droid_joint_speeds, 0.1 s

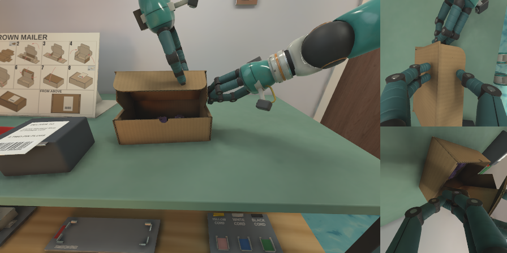R joints 96 73 -100 105 18 0 17, 578 -120 100, 50 69 -52, -45 72 53, 0, tips 0 -4 145, 12 5 146, -12 4 147. L joints 91 32 -47 82 77 -89 60, 556 -32 168, 9 -34 -94, -99 4 -11, 49, tips 0 33 145, 12 -33 146, -12 -33 146. Torso joints 436. Base. Head -7 28. Camera 194 -11 221, 88 -10 -47, -12 -99 0

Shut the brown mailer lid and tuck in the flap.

[-0.23, -0.16, 0.17, -0.14, -0.06, -0.05, -0.05, 1.00, 0.000, 0.000, 0.000, 0.000, 0.000, 0.000, 0.000, 0.000, 0.000, 0.00, 0.00, 0.00, 0.01, 0.00, 0.00, 0.00, 0.60, 0.000, 0.000, 0.000, 0.000, 0.000, 0.000, 0.000, 0.000, 0.000, 0.000, 0.000, 0.000, 0.00, 0.00, 0.00]
